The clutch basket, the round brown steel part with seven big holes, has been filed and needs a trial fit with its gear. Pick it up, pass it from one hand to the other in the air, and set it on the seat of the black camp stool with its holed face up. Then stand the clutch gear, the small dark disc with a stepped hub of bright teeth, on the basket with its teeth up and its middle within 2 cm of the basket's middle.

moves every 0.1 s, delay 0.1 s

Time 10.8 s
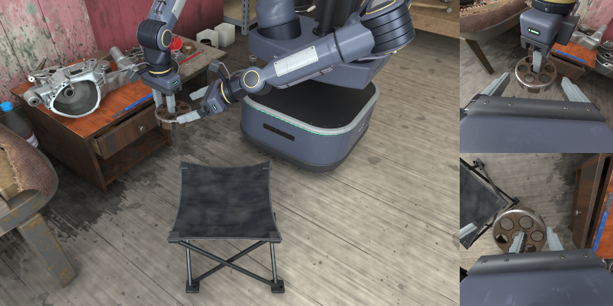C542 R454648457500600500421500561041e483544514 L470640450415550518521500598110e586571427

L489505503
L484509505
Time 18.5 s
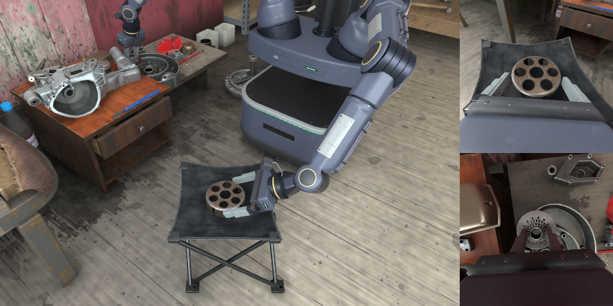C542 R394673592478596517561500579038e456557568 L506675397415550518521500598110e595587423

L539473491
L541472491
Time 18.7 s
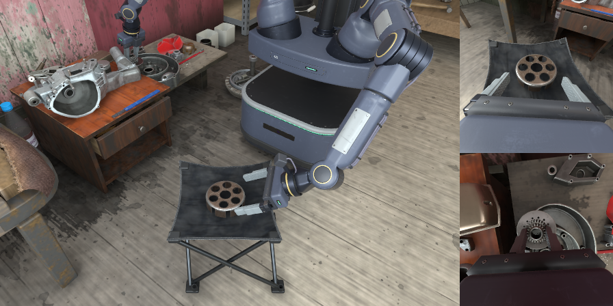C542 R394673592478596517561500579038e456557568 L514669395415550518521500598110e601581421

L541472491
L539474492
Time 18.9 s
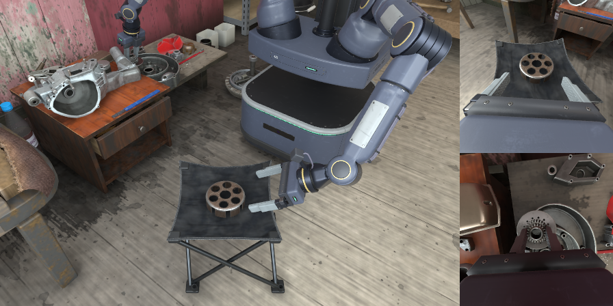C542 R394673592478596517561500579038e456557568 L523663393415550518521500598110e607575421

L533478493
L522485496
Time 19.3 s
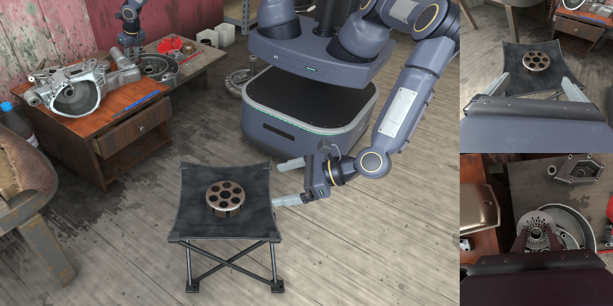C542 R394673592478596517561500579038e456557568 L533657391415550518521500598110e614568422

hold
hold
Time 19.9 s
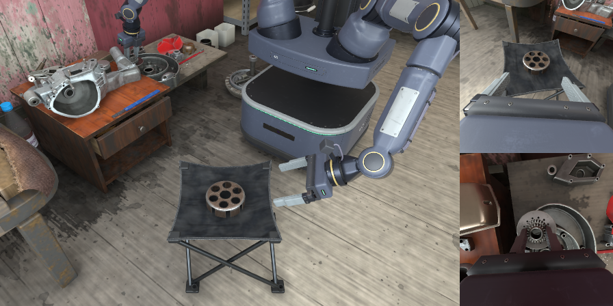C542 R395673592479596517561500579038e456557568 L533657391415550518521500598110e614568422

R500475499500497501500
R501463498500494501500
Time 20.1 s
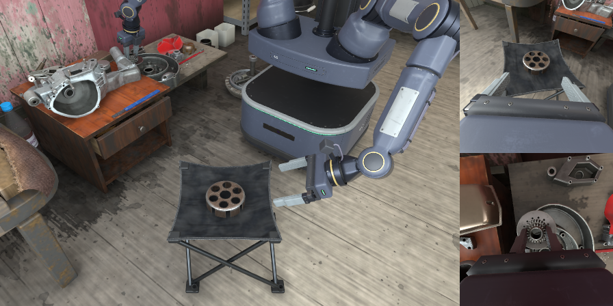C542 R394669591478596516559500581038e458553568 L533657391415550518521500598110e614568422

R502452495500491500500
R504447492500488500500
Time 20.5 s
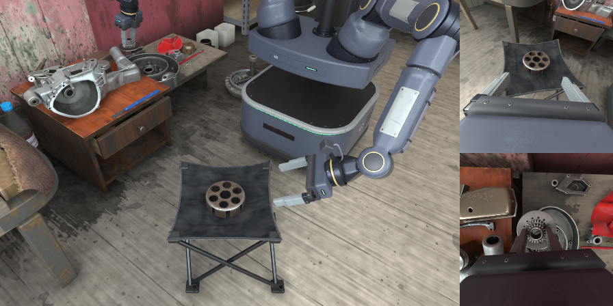C542 R396648588475596513546500589038e466537570 L533657391415550518521500598110e614568422

R517465467500487500500
R521471460500487500500
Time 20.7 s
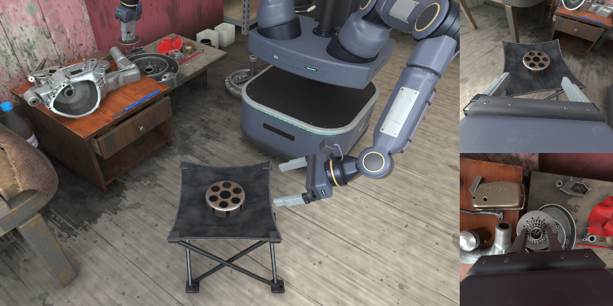C542 R399641581474596510537500593038e471531569 L533657391415550518521500598110e614568422

R524478455500487500500
R525485453500487500500
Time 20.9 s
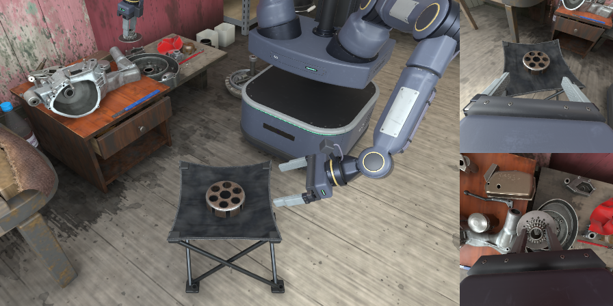C542 R404636572473596508528500596038e476525566 L533657391415550518521500598110e614568422

R526492453500487500500
R526496450500487500500
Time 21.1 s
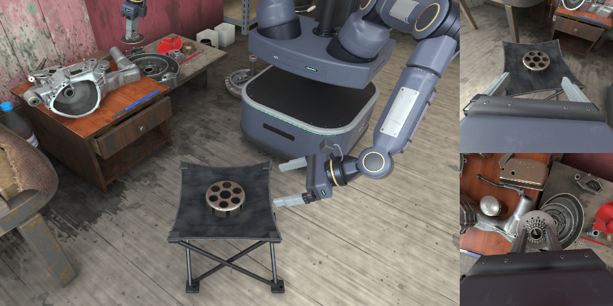C542 R410635562472596505519500598038e480522564 L533657391415550518521500598110e614568422

R527498450500487500500
R527499450499487500500
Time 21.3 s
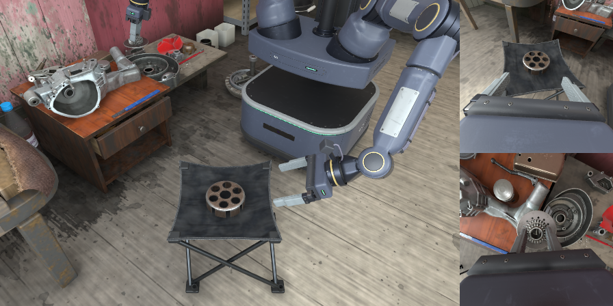C542 R415635551472596503509500600038e483520560 L533657391415550518521500598110e614568422

R527499450499487500500
R527498450500486500500e509495486
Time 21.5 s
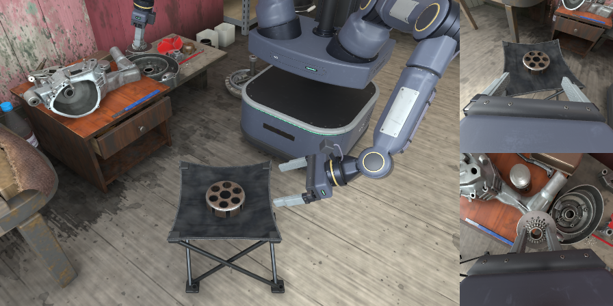C542 R421635541472596500500500600038e485518557 L533657391415550518521500598110e614568422

R528498450500486500500
R527499451500487500500
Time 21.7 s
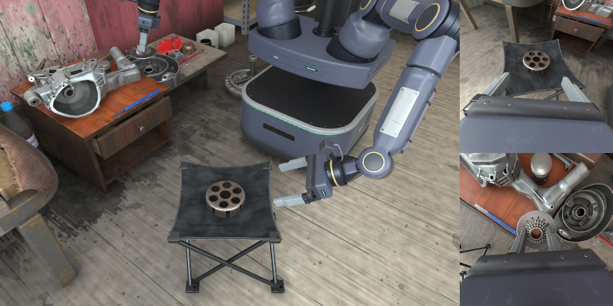C542 R427634531472596497489500599038e487517554 L533657391415550518521500598110e614568422

R528499449500487499500
R527499450500487499500
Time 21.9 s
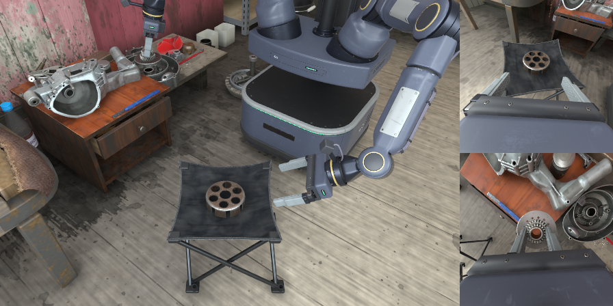C542 R432635520473596495480500598038e489517550 L533657391415550518521500598110e614568422

R527498451499487500500
R527499452499487500500
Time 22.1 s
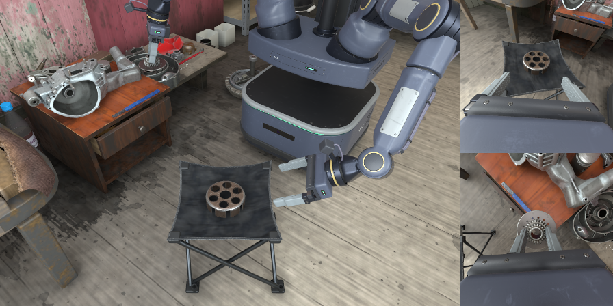C542 R438635509474596492471500596038e491516545 L533657391415550518521500598110e614568422

R527500450500487500500
R527502449500487500500
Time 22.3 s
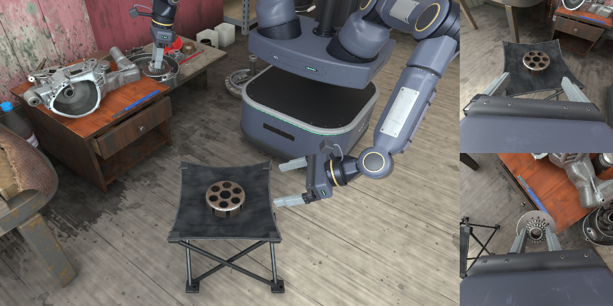C542 R444635499475596490461500592038e492517540 L533657391415550518521500598110e614568422

R527504452500487500500
R527505452499486500500
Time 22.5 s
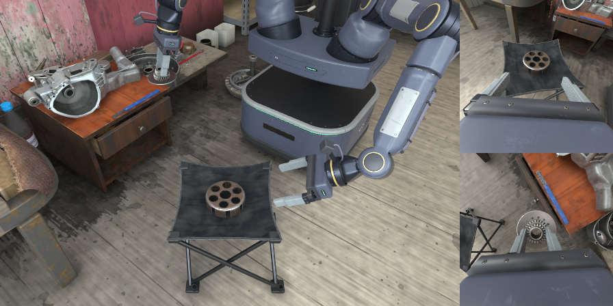C542 R449636488476596488453500588038e494518535 L533657391415550518521500598110e614568422

R527507451499486500500
R526507452500487500500
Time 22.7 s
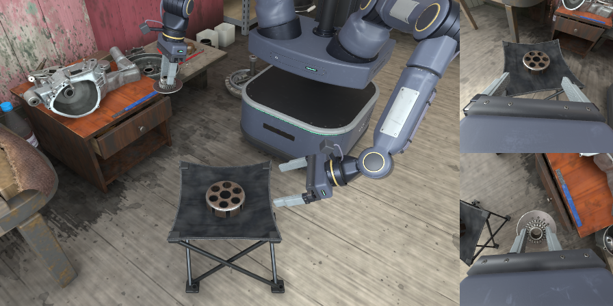C542 R455638478477596485444500583038e495521530 L533657391415550518521500598110e614568422

R527508451500487500500
R527507452499487500500
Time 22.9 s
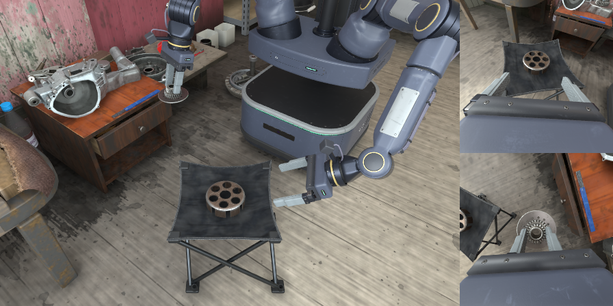C542 R461640468479596483437500577038e496524523 L533657391415550518521500598110e614568422

R527507452499487500500
R527507451499487500500
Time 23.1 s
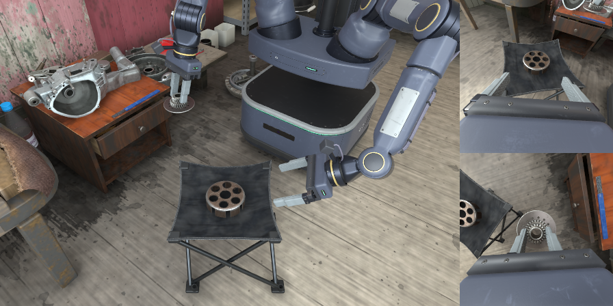C542 R467642457481596481429500571038e497527518 L533657391415550518521500598110e614568422

R527507452500487500500
R527508452500487500500 L500499501
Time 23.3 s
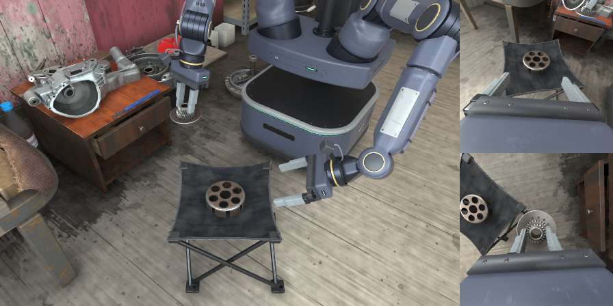C542 R472643447483596479423500564038e498531512 L533657391415550518521500598110e614568422

R527508452499487500500
R526507453499487501500
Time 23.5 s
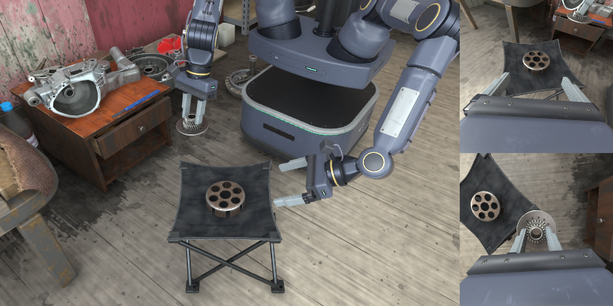C542 R478646437485596478417500556038e500536507 L533657391415550518521500598110e614568422

R526507452499487501500
R527508452499487500500
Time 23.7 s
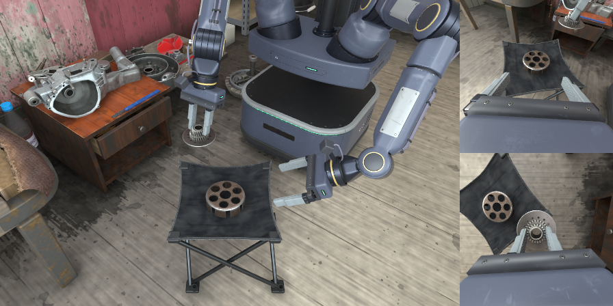C542 R484647426486596476412499548038e502542501 L533657391415550518521500598110e614568422

R526510453499487500500
R526512454499486500500
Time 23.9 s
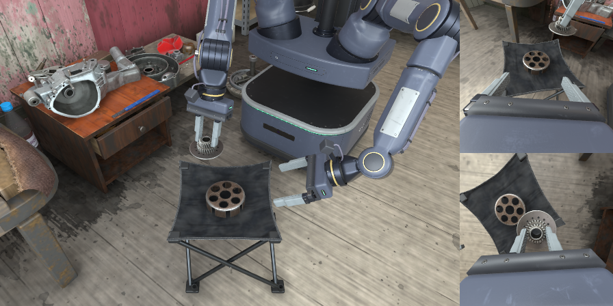C542 R489650416489596475408500539038e503550496 L533657391415550518521500598110e614568422

R525517457499487500500
R521519463499489500500
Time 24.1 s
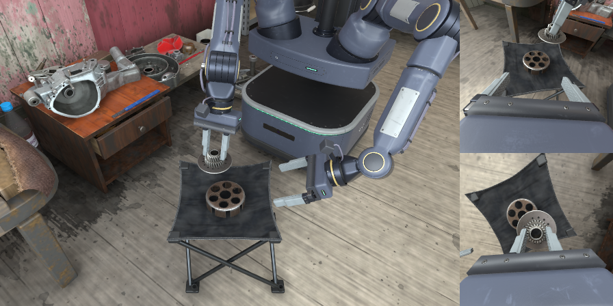C542 R495653407492596474405500530038e506559491 L533657391415550518521500598110e614568422

R516516472499491500500
R510510482499494500500
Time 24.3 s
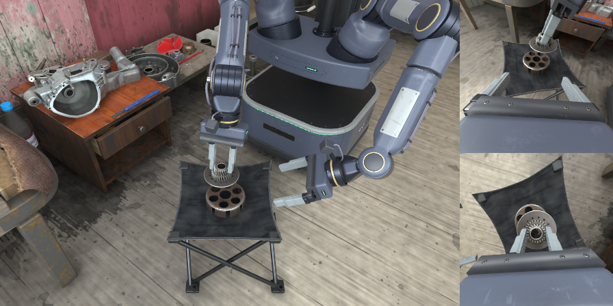C542 R499658401494596474403500523038e509568487 L533657391415550518521500598110e614568422

R504503491
hold
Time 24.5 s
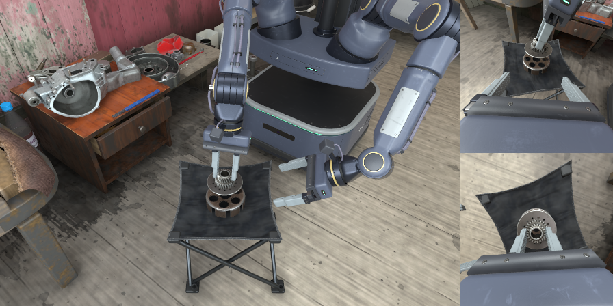C542 R500659398494596473402500521038e510572486 L533657391415550518521500598110e614568422

hold
hold
R499503501
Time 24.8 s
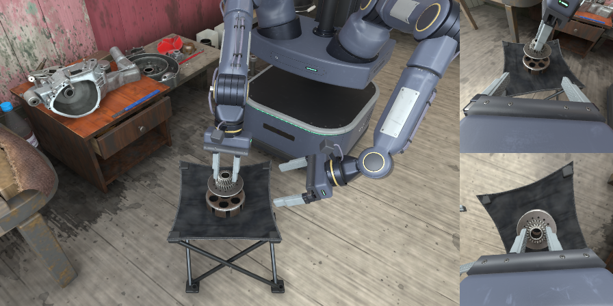C542 R500659398494596473402500521038e510572486 L533657391415550518521500598110e614568422

R499510501
R499517501
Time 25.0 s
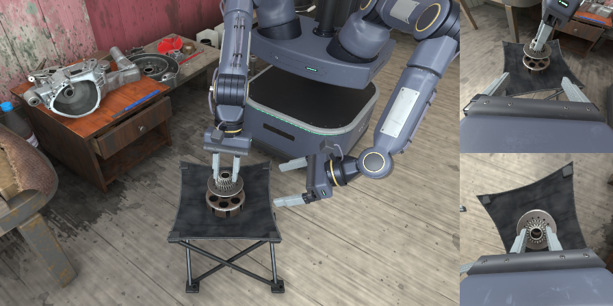C542 R500660398494596473402500521038e510573486 L533657391415550518521500598110e614568422

R499521501
R499519502
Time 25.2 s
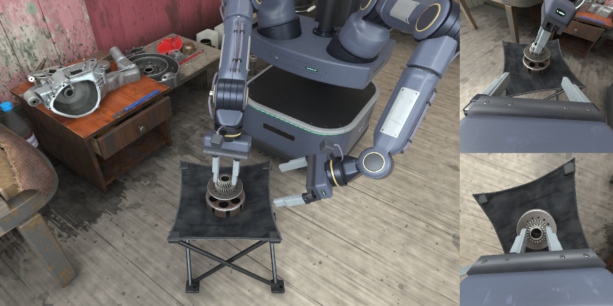C542 R499664398494596473402500521038e510577485 L533657391415550518521500598110e614568422

R500514501
R500507500
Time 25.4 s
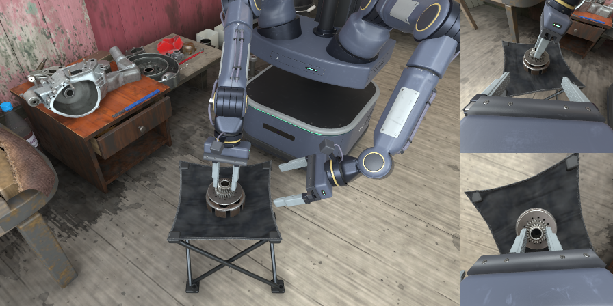C542 R499669398494596473402500521038e510580485 L533657391415550518521500598110e614568422

R501505501
R500502501
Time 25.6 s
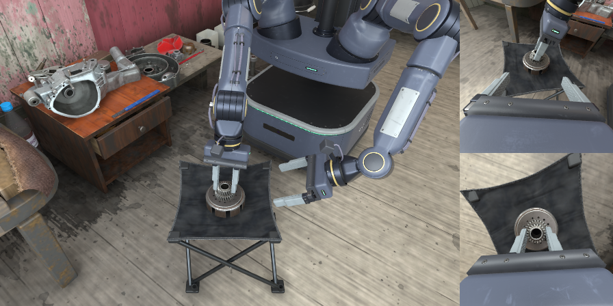C542 R499670398494596473402500521038e510581485 L533657391415550518521500598110e614568422

hold
hold
R500503501500500500514
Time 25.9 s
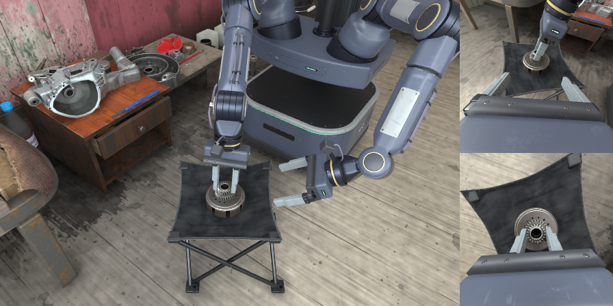C542 R499670398494596473402500521038e510581485 L533657391415550518521500598110e614568422

hold
hold
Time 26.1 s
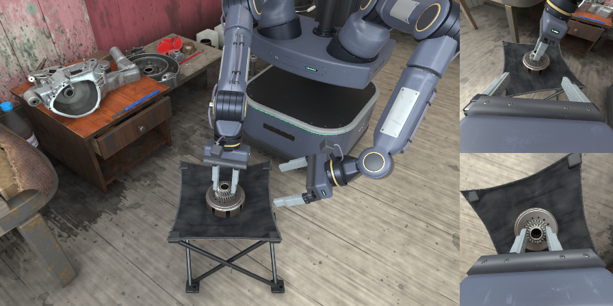C542 R499670398494596473402500521038e510581485 L533657391415550518521500598110e614568422

hold
hold
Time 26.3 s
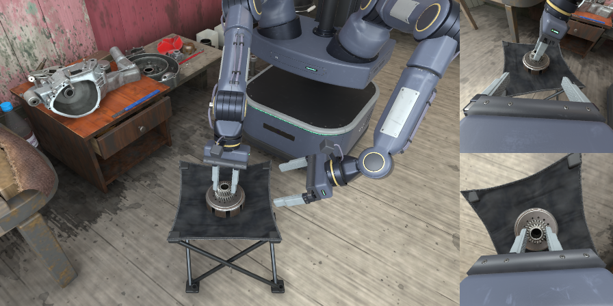C542 R499670398494596473402500521049e510581485 L533657391415550518521500598110e614568422

hold
R501497502500500500540
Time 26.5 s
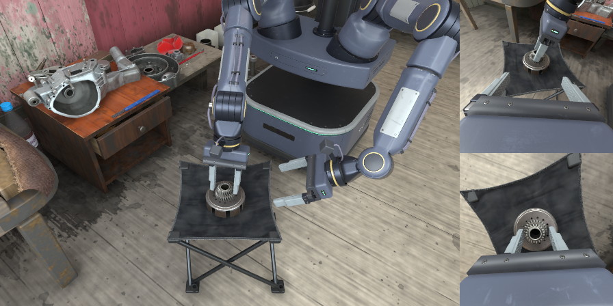C542 R499670398494596473402500521052e510581485 L533657391415550518521500598110e614568422

R501487502500500500540
R500470500500500501540
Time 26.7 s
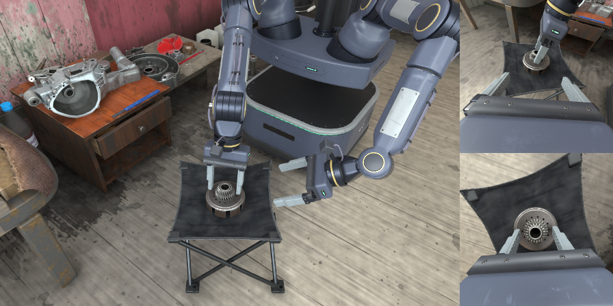C542 R499669398494596473402500521080e510579485 L533657391415550518521500598110e614568422

R501456500500500501529
R500449501500500500500
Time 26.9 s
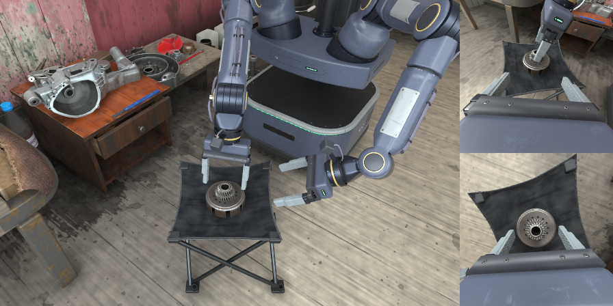C542 R499660398494596473402500521097e510573486 L533657391415550518521500598110e614568422

R500445501
R500453501
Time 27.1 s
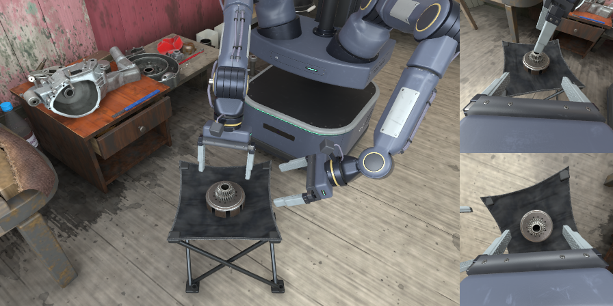C542 R499649398494596473402500521109e510565488 L533657391415550518521500598110e614568422

R501465501e497486505
R500479501e497494503
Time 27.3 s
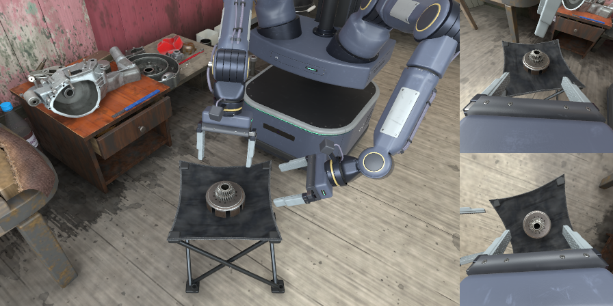C542 R500641398494596473402500521109e509561489 L533657391415550518521500598110e614568422

R499489501
hold
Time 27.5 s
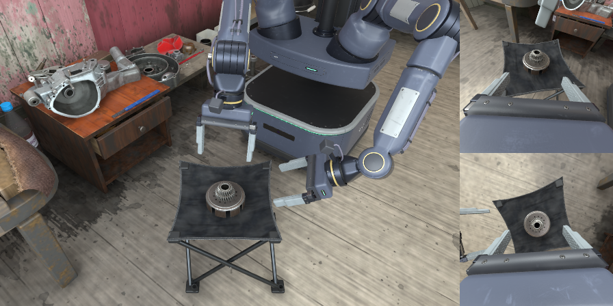C542 R499638398494596473402500521109e509560489 L533657391415550518521500598110e614568422

hold
hold
hold
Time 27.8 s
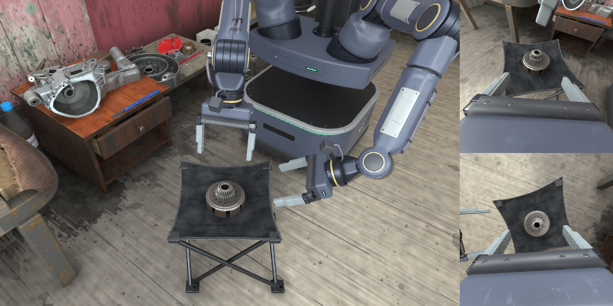C542 R499638398494596473402500521109e509560489 L533657391415550518521500598110e614568422

R500500501
hold
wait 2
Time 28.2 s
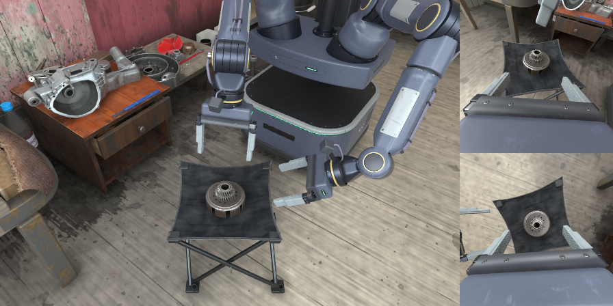C542 R499639398494596473402500521109e509560489 L533657391415550518521500598110e614568422

hold
hold
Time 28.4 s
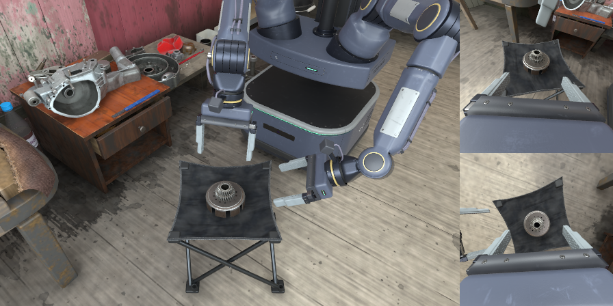C542 R499639398494596473402500521109e509560489 L533657391415550518521500598110e614568422

hold
hold
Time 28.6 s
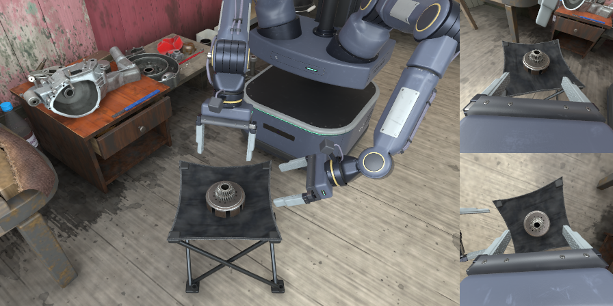C542 R499639398494596473402500521109e509560489 L533657391415550518521500598110e614568422

hold
hold
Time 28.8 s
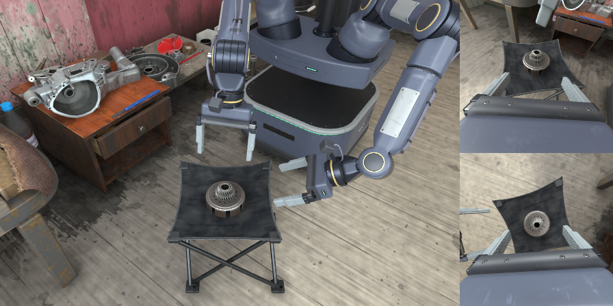C542 R499639398494596473402500521109e509560489 L533657391415550518521500598110e614568422

done
